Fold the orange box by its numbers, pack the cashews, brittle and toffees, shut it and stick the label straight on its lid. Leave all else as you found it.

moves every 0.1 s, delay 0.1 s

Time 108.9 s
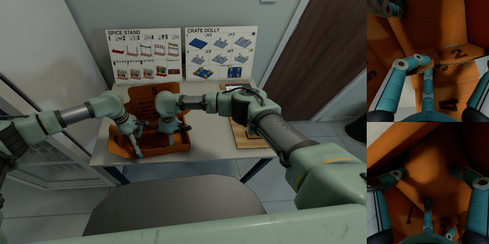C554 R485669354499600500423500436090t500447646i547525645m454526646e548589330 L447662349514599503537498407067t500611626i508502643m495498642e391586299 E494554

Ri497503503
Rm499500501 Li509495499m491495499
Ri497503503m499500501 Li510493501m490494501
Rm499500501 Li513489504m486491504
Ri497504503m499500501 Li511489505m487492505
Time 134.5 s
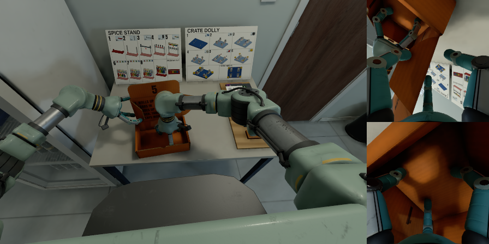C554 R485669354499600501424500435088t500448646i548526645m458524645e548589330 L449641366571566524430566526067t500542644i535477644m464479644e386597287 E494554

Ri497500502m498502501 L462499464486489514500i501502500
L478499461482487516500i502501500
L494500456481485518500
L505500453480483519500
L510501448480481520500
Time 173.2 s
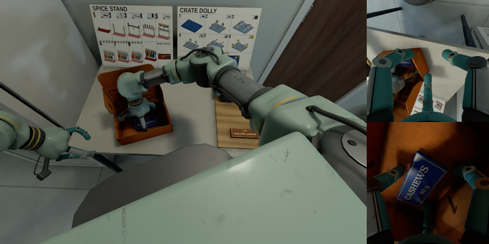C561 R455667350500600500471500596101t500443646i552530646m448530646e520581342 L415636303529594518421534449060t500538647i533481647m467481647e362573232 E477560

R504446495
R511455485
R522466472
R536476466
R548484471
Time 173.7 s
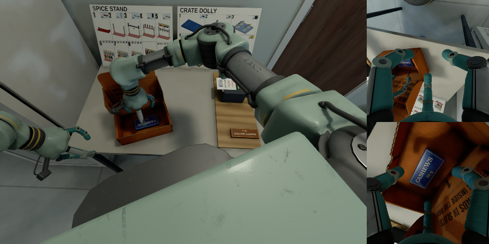C561 R458648346500600500471500596098t500443646i549529646m451529647e526568348 L415636303529594518421534449060t500538647i533481647m467481647e362573232 E477560

R556488484
R559491499
R561491510e558496505
R564492516
R566492518
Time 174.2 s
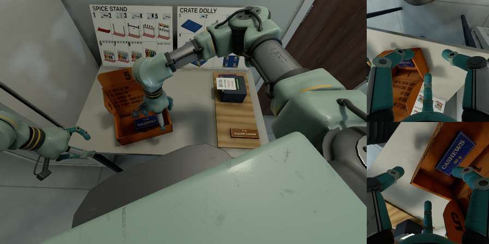C561 R480642340500600500471500596098t500443646i549529646m451529647e546562352 L415636303529594518421534449060t500538647i533481647m467481647e362573233 E477560

R566492518
R565492517
R565494515
R564495511500502499500
R564495506500504499500
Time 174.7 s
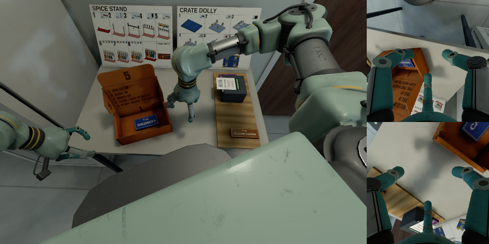C561 R507639348499600500471500596098t500443646i549529646m451529647e575559349 L415636303529594518421534449060t500538647i533481647m467481647e362572232 E477560

R565495500500505500500
R566495495500507500500
R566495489500509500500
R566496484500510499500
R566496480500511499500
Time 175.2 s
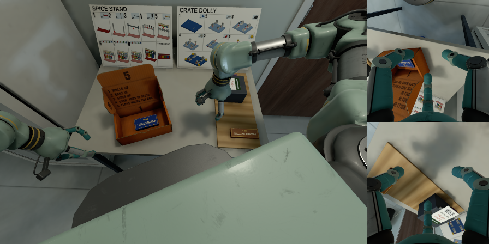C561 R535638348499600500479500598098t500443646i549529646m451529647e602557336 L415636303529594518421534449060t500538647i533481647m467481647e361572232 E477560

R565497477500512499500
R564497474500514500500
R562498472500514500500
R551498475500512500500
R531499484
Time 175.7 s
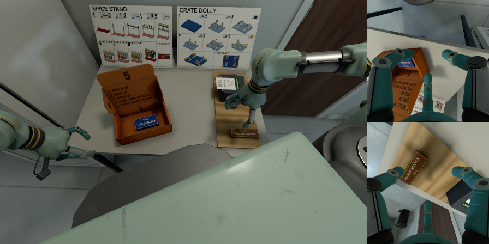C561 R563637339500600500498500600098t500443646i549529646m451529647e625555313 L415636303529594518421534449060t500538647i533481647m467481647e361572233 E477560

hold
hold
R499499500
hold
hold
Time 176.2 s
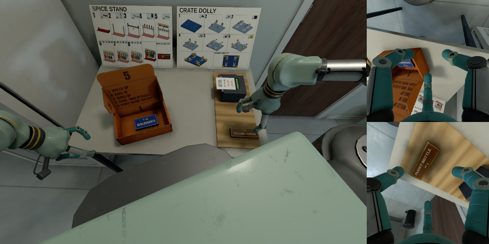C561 R570637335500600500504500600098t500443646i549529646m451529647e630555305 L415636303529594518421534449060t500538647i533481647m467481647e361573233 E477560

hold
R500498498
R499498498
hold
hold
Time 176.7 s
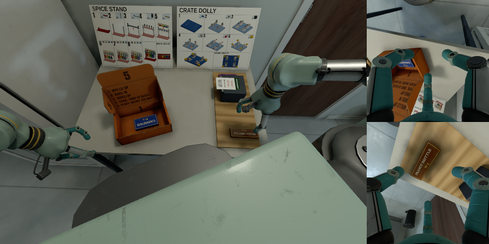C561 R570637335500600500504500600098t500443646i549529646m451529647e630555305 L415636303529594518421534449060t500538647i533481647m467481647e361573233 E477560

hold
hold
R501513498500501500500t500502500i497498500m503498500
R502527497i494496500m505497500
R502539497t500511500i484490499m516491499
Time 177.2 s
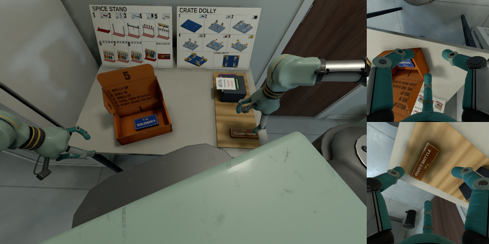C561 R570639335500600500504500600095t500444646i548528646m452528646e630555305 L415636303529594518421534449060t500538647i533481647m467481647e361573233 E477560

R502541497500501500500t500501500i496498500m503498500
R501540498t500499500i504503500m496502500
R501537498i508505501
R500533498
R500528498
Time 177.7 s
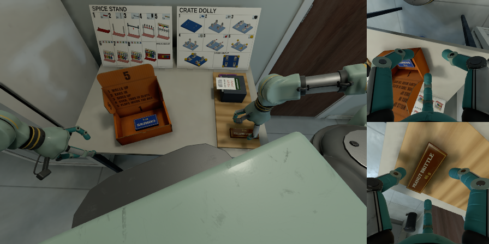C561 R571656334500600500505500600090t500447647i545527647m454526646e626559311 L415636303529594518421534449060t500538647i533481647m467481647e361573233 E477560

R500522498
R500517499
R500510499
hold
hold
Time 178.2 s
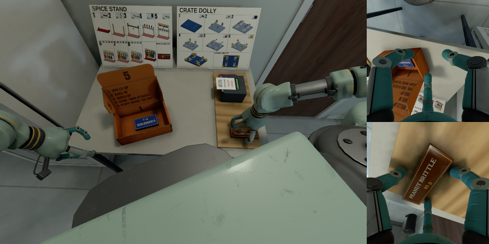C561 R571665334500600500505500600091t500447647i546527647m454527646e623563314 L415636303529594518421534449060t500538647i533481647m467481647e361573233 E477560

R500500499
Ri501500500
hold
Rt500505500i496497500m505497500
hold
Rt500505500
R500500498t500505500i496498500m505498500
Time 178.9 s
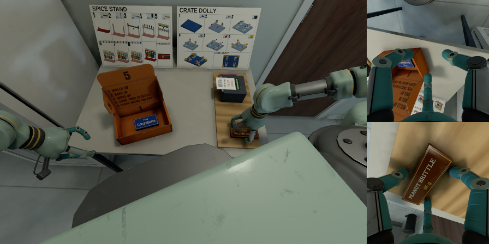C561 R571665335500600500505500600086t500451647i546526647m455526646e623563314 L415636303529594518421534449060t500538647i533481647m467481647e361573233 E477560

Rt500505500m505498500
Rt500505500i499500500m505498500
Rt500505500m505497500
Rt500505500
Rt500505500m504497500
Rt500505500i500499500m504497500
Rt500505500m504497500
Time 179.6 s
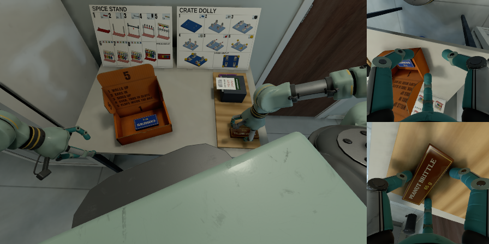C561 R571665334500600500505500600078t500459647i545527646m459524646e623563315 L415636303529594518421534449060t500538647i533481647m467481647e361573233 E477560

Rt500505500m504497500
Rt500506499m504497500
Rm504497500
Rt500501499
Rt500501500i497499500m502499500
Rt500505499i492497500m507497499
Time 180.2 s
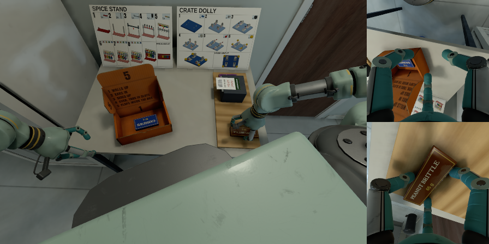C561 R571665335500600500505500600073t500464646i546526646m461522646e623563315 L415636303529594518421534449060t500538647i533481647m467481647e361573233 E477560

Rt500509498i488494499m511494498
Rt500509498i488493499m512493498
Rt500510498i488492499
Rt500511497i492493499m509492498
R501500498i494493499m508491498
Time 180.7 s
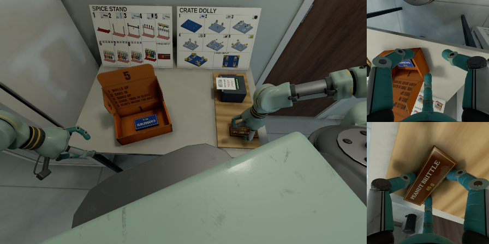C561 R571665334500600500505500600064t500466646i539524646m466521646e623563315 L415636303529594518421534449060t500538647i533481647m467481647e361573233 E477560

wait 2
R501500497t500510498i495493499m507490498
hold
R501495497i496493499m506489498
R501488497
R500475498
R500461499
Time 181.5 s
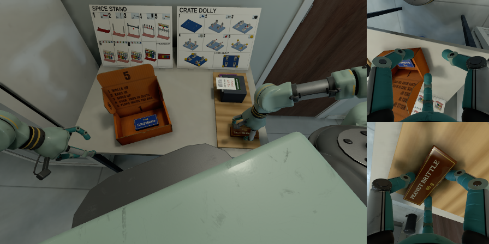C561 R571663334500600500505500600063t500465647i538523646m466520646e624563314 L415636303529594518421534449060t500538647i533481647m467481647e361573233 E477560

R499451499t500511497i497494500m505490499
R499446499
R489451502500498500500i498493500
R473462506500496500500
R456474509500493500500e474500538
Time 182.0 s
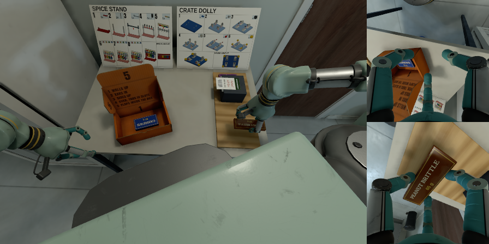C560 R569643334500600500504500600063t500465647i538522647m466520647e628557308 L415636303529594518421534449060t500538647i533481647m467481647e361573233 E477560

R444483512500492500500e461500552
R438490514500491499500e452500558
R437494516500490499500
R436497517500489500500i499493499
R437499519500488501500
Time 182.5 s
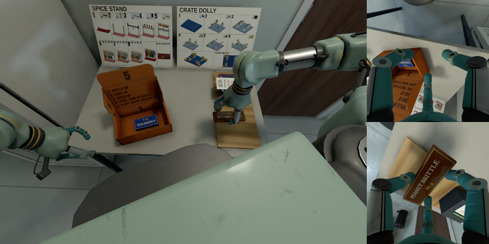C561 R545638340501600500492500600063t500465647i538522647m466520647e613557327 L415636303529594518421534449060t500538647i533481647m467481647e361573233 E477560

R437500519500488501500
R437500519500488500500
R437501515500490500500
R438501509501492501500
R439502500501494501500
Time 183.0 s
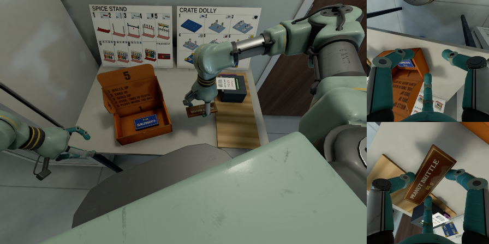C561 R518639349501600499475501597063t500464647i539521646m466520647e587558344 L415636303529594518421534449060t500538647i533481647m467481647e361572232 E477560

R439502492
R439503486
R438504482
R438506480
R438506480
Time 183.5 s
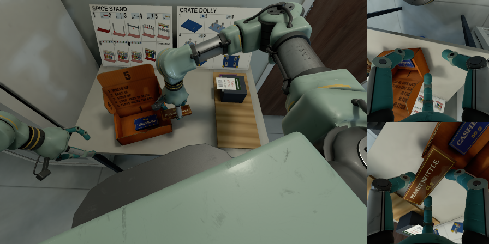C561 R491641345500600500471500596063t500464647i539521646m466520647e561560352 L415636303529594518421534449060t500538647i533481647m467481647e362572232 E477560

R440506482
R443505485
R446504493
R448503503
R459502509
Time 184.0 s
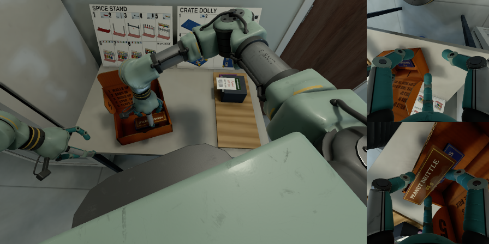C561 R466644339500600500471500596063t500464647i539521646m466520647e534563351 L415636303529594518421534449060t500538647i533481647m467481647e362572232 E477560

R476500508
hold
hold
hold
hold
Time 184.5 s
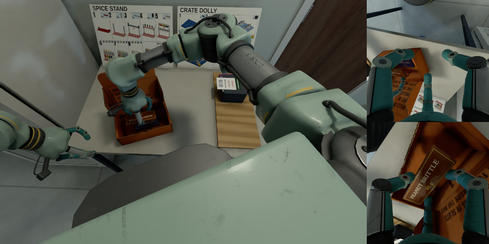C561 R457644342500600500471500596063t500464647i539521646m466520647e525564348 L415636303529594518421534449060t500538647i533481647m467481647e362572232 E477560

hold
hold
hold
R502499500
R502499500
hold
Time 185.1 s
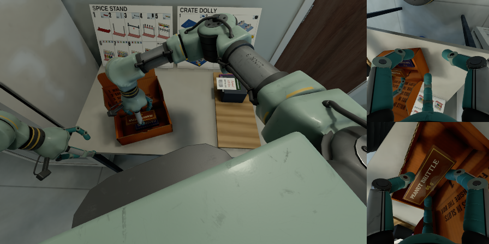C561 R457644342500600500471500596063t500464647i539521646m466520647e525564348 L415636303529594518421534449060t500538647i533481647m467481647e362572232 E477560

hold
R499504511
R497511521
R497522522
R499530515
R501536506
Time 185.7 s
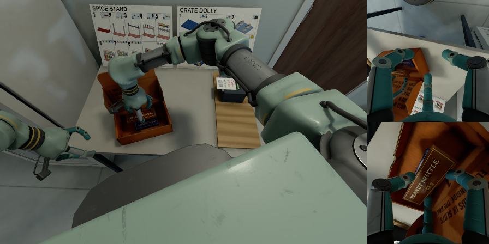C561 R456648348500600500471500596063t500464647i539521646m466520647e524568347 L415636303529594518421534449060t500538647i533481647m467481647e362572232 E477560

R501536502
R501529500500499500500
R501520499
hold
R502503499
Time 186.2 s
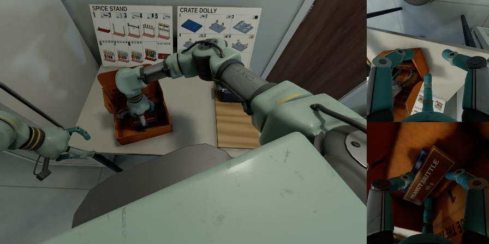C561 R456662349500600500470500596063t500464647i539521646m466520647e522578344 L415636303529594518421534449060t500538647i533481647m467481647e362572232 E477560

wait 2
Rt500506499i500497500m503495499
Rt500499500i499500500m500499500
Rt500498500i501501500m498501500
Rt500497500i503501500m497501500
Rt500497500i504501500m496502500
Rt500490500i508504500m492504500
Rt500483499i513508500m483509500
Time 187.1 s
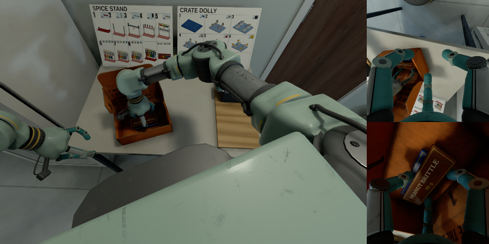C561 R456663349500600500470500595068t500461647i541523647m465521646e522578344 L415636303529594518421534449060t500538647i533481647m467481647e362572232 E477560

Ri510506500m487507500
Ri504503500m493503500
Ri498499500m499500500
hold
hold
R501487500
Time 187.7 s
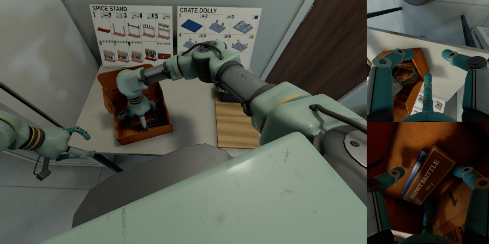C561 R456663349500600500470500595097t500444646i550529647m451528647e522578344 L415636303529594518421534449060t500538647i533481647m467481647e362572232 E477560

R501466500
R504452495i499500500
R509452487
R519463477
R531474470
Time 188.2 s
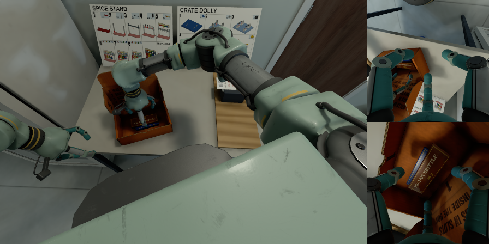C561 R457651348500600500470500595096t500444646i549528647m451528647e524570347 L415636303529594518421534449060t500538647i533481647m467481647e362572232 E477560

R542482473e535488510
R551488483
R556490497
R560492508
R562492514
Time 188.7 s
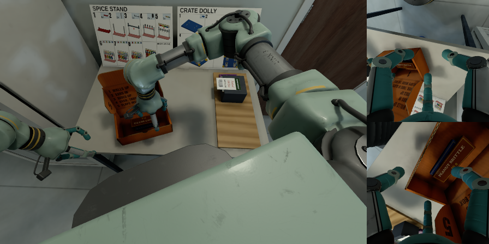C561 R474643340500600500470500595096t500444646i549528647m451528647e540563351 L415636303529594518421534449060t500538647i533481647m467481647e362573233 E477560

R564492517
R564492518
R564492518
R561492521500499500500
R557492526501497499500
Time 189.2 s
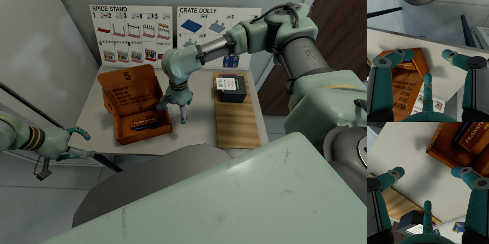C561 R500640346500600500470500595096t500444646i549528647m451528647e567560351 L415636303529594518421534449060t500538647i533481647m467481647e362573232 E477560

R551491533503493499500
R545490541504488498500
R541489548505485497500
R537490552506483497500
R537491554507482497500
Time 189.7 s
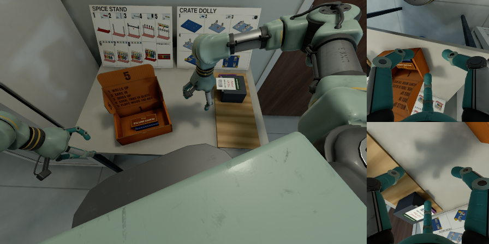C561 R522637362501600504459497591096t500444646i549528647m451528647e587557345 L415636303529594518421534449060t500538647i533481647m467481647e361573232 E477560

R537493554507482497500
R539495552507482497500
R540498550506483498500
R542500549506484498500
R542502549506485498500
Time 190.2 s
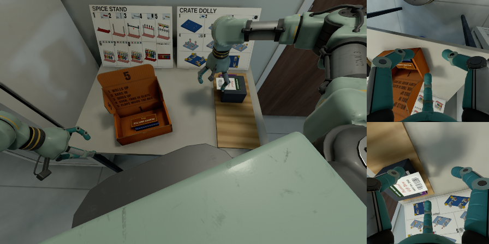C561 R538634385503599513437491577096t500444646i549528647m451528647e594558341 L415636303529594518421534449060t500538647i533481647m467481647e361573232 E477560

R543503549506485498500
R542505549506484498500
R542506548506484498500
R542508548506484497500
R535507539505487498500
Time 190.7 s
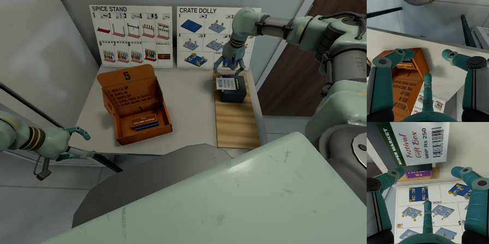C561 R556637407501598521421488560096t500444646i549528647m451528647e596562339 L415636303529594518421534449060t500538647i533481647m467481647e361573232 E477560

R521504523
R509501508502497499500
hold
hold
hold
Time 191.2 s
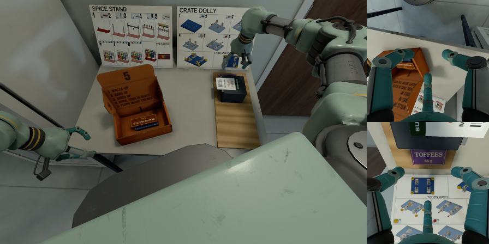C561 R565639417500597525414487550096t500444646i549528647m451528647e594564340 L415636303529594518421534449060t500538647i533481647m467481647e361573232 E477560

hold
hold
R498498499
hold
hold
R499498498
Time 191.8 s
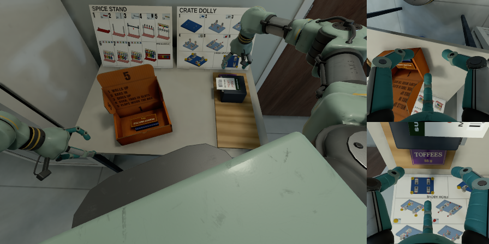C561 R565639417501597526414487550096t500444646i549528647m451528647e594564340 L415636303529594518421534449060t500538647i533481647m467481647e361573232 E477560

hold
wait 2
Rt500501501i504502500m506497500
Rm502499501
Rt500500501m502499501
Ri502501500m502499501
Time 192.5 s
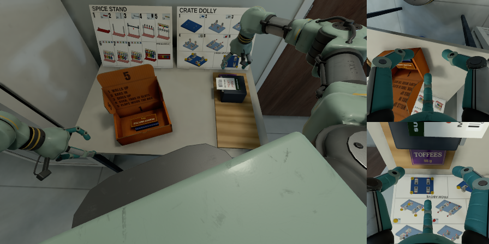C561 R564639417501597526414487550096t500445647i552530647m454527647e594564340 L415636303529594518421534449060t500538647i533481647m467481647e361573232 E477560

Rt500498500i502501500m502499501
Rt500498500m502499501
Rm502499501
Ri502501500m502499501
Rt500499500m502499501
Rt500499501m503498501
Ri501501501m503498501
Rt500498501m504498501
Rt500497500i501501500m504498500
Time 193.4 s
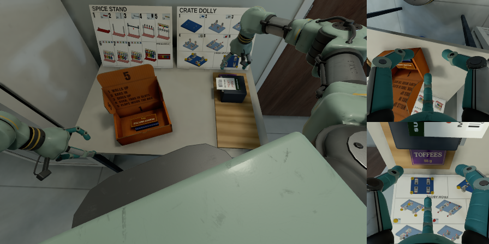C561 R564639417501597526414487550097t500441648i556532647m459523650e594564340 L415636303529594518421534449060t500538647i533481647m467481647e361573232 E477560

Rt500497500i502501500m505497500
R500507501t500497500m504497500
R500524506i502501500m504498500
R499538510t500498500i502501500m504498500
R499544511t500498500m504498500
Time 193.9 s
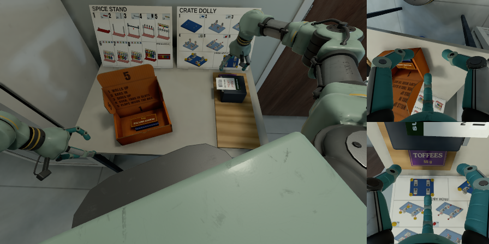C561 R564644419500597526414487550097t500437648i558533648m465520650e592566341 L415636303529594518421534449060t500538647i533481647m467481647e361573232 E477560

R499540510t500498500i502501500m504498500
R500534508t500498500i502501500m504498500
R500527506t500498500m504498500
R500521504t500498500i502501500m504498500
R500515502t500498500i502501500m504498500
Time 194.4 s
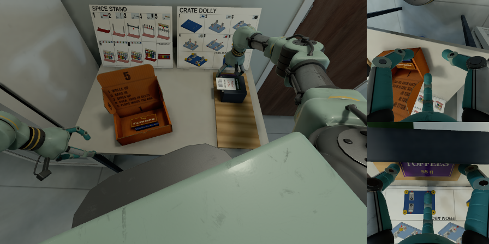C561 R564660423500597525414487550096t500434648i560535648m471517650e581577343 L415636303529594518421534449060t500538647i533481647m467481647e361573232 E477560

Rt500498500m504498500
Ri502501500m504497499
Rt500498500m504497499
Rm504497499
Rt500498500m504498500
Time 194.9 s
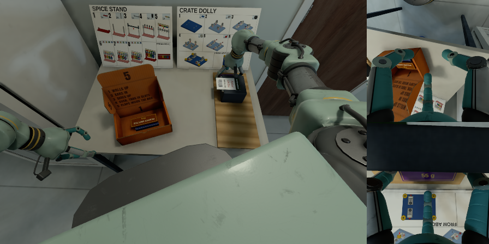C561 R564663424500597526414487550095t500431648i562536648m477513649e576580344 L415636303529594518421534449060t500538647i533481647m467481647e361573232 E477560

Rt500509501i501500499m504498500
Ri499499500m504498500
Rt500510502m504498499
Rt500511501i499499500m505497499
Rt500511501m505497499
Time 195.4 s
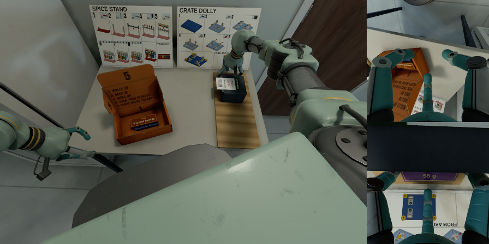C561 R564663424501597525414487550087t500437649i562536647m482510649e576580344 L415636303529594518421534449060t500538647i533481647m467481647e361573232 E477560

Rt500510501m504497499
Rt500509500m505497498
Ri499499500
Rt500506499
hold
